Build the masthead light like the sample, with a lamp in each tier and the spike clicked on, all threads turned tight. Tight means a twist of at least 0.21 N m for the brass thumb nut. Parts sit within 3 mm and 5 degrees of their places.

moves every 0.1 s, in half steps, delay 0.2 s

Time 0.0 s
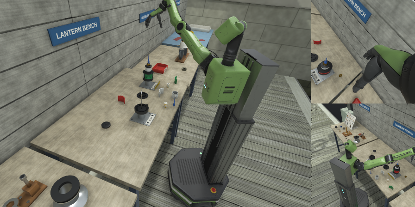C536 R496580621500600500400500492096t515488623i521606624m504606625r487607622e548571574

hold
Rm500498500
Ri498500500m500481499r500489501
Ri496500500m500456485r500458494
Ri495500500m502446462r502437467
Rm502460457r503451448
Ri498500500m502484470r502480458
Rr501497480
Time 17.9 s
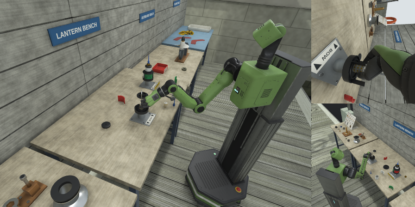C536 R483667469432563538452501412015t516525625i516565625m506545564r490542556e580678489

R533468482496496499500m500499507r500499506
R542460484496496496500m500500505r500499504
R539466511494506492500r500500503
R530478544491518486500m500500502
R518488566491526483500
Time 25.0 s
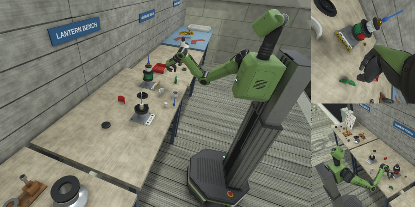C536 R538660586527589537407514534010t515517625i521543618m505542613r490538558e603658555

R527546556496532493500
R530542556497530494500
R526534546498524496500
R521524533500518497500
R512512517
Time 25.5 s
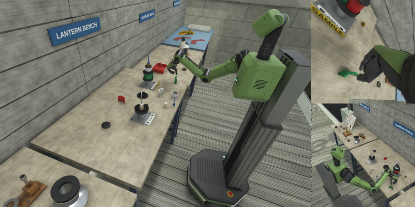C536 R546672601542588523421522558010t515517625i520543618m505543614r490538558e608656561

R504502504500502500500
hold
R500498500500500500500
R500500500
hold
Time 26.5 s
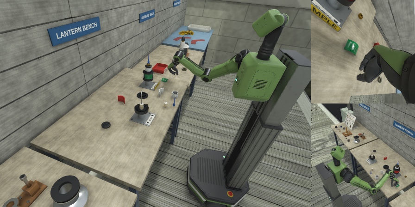C536 R548675604544588520425523562010t515518625i521543618m505543613r490538558e610655563

R503426506505520515500t500484500i495539504r500502504
R506418505506524522500t500482500i497526500r500502503
R509426505507526525500m500502497
R512440505507528525500m500502497
R512454505507528525500
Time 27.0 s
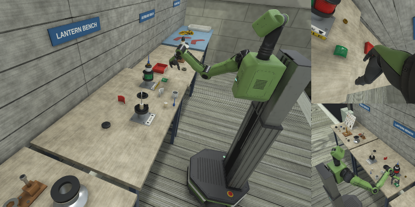C536 R548659605534592518434510574049t515503625i515592626m506541577r490540565e609651567

R509464503505526527500
R509470503505526527500
R507474504505524527500
R506478503504524528500
R507482501504524528500
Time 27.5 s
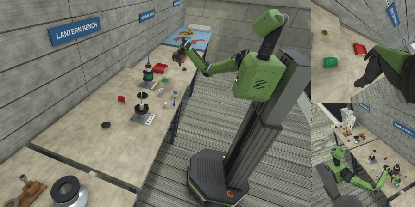C536 R550648606514598516454492588054t515499625i515594625m506543575r490540566e612648571

R508490500505522530500
R507500498504520531500
R506516497502520530500
R506530497501518531500
R507540496501514525500
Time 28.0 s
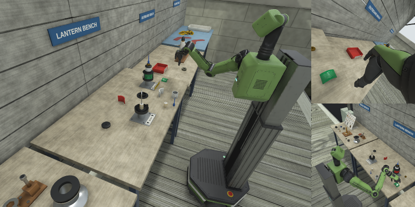C536 R551645606490598520478478595054t515499625i515594625m506543575r490540566e619649574

R507540496499510518500
R503524497499506510500
hold
R499500499500500500500
hold
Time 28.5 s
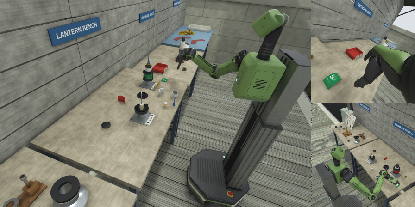C536 R551653606475594522492476597054t515499625i515594625m506543575r490540566e629652575

B500500501
B500500510
B500500526
R497500497 B500500544
B500500556
R497500497 B500500563
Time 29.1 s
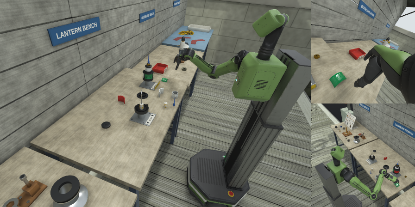C536 R545653600474594520487476596054t515499625i515594625m506543575r490540566e626652574

R499500499500500500500 B500500564
B500500559
B500500547
R503498500 B500500532
B500500514
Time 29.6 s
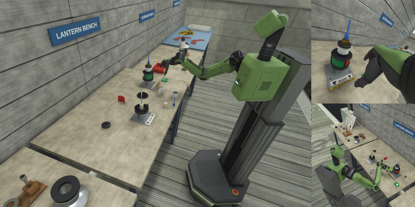C536 R516653571470594513465476591054t515499625i515594625m506543575r490540566e602653564

R503500503
hold
hold
hold
hold
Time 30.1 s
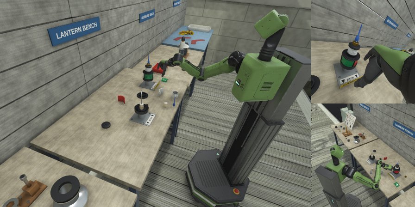C536 R513653566470594513462476589054t515499625i515594625m506543575r490540566e597652561

R503506508499506504500
R506514522496514507500
R510522534493522513500
R513526539493526516500
R516528545494528519500
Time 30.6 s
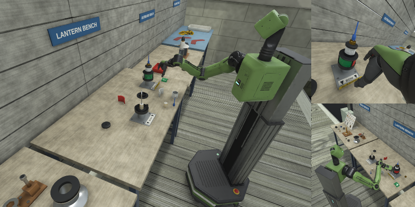C536 R514655569467593513469476592054t515499625i515594625m506543575r490540566e598652563

R516530545494528519500
R516534545494526519500
R517536546494526521500
R520538549495526523500
R522538550495524523500
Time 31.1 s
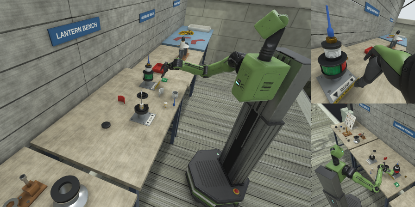C536 R517663580456588517494479598054t515499625i515594625m506543575r490540566e607650569

R524540550495524523500
R527544550492524523500
R530548550494524524500
R533548550494522524500
R530538541495518520500
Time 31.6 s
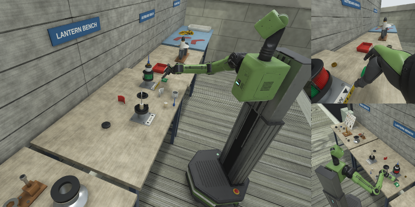C536 R522673594442578523521486597054t515499625i515594625m506543575r490540566e617645575

R522526529495512514500
R510514515499506507500
R504504504
hold
R500500500500500500500
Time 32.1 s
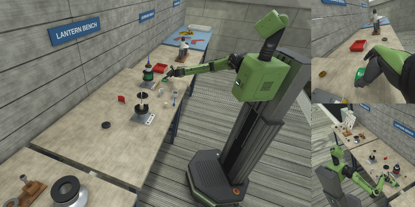C536 R529682604434569528535495593054t515499625i515594625m506543575r490540566e623642579

R499500499
hold
hold
hold
R501498499
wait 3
R497516500497500497500t500501500i500498500
R499532501494498495500t500506501i500493501m500500498r500500498
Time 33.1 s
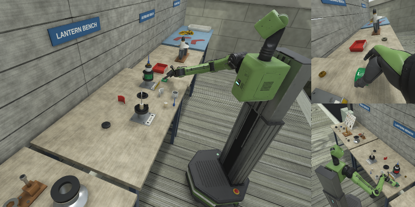C536 R529682604434569528535495593054t515499625i515594625m506543574r490540566e623641579

R499536501494498495500t500501500i500498500m500501500r500499500
R499530501494498497500t500505500i500495500m500500499r500500499
R500522500t500498500i500501500m500500501r500500501
R501512499t500498500i500503500
R501506499499500499500
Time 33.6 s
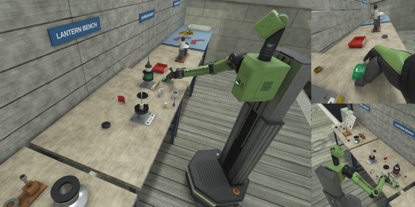C536 R528688604436573525534498594049t515502625i515590626m506544574r490540565e623646576

hold
Rt499500499
hold
Rt499501499i500497499
Rt499505500i500496500
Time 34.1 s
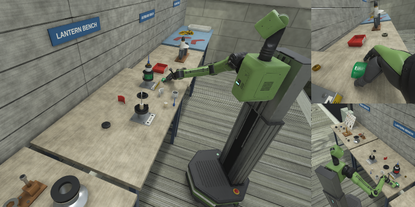C536 R529691604436573524534499594051t516502625i515592626m506543574r490540566e623647575

R500502503t499506500i500495500
Rt499507500i500494500
Rt499506500
Rt499506500i500495500
Rt498505500i499494500
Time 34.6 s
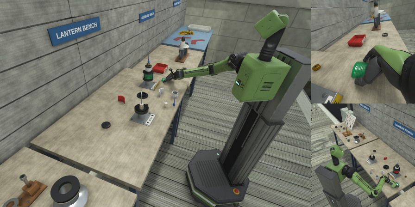C536 R528691604436573524534499594043t517506624i515586625m506544574r490540566e623647575

Rt498505500
R501502501t498500500i499499500
Rt499505500i500496500m500500499r500500499
Rt499508500i501493500m500500497r500500497
hold
Rt499508500i501493500m500500497r500500497
Ri500493500m500500497r500500497
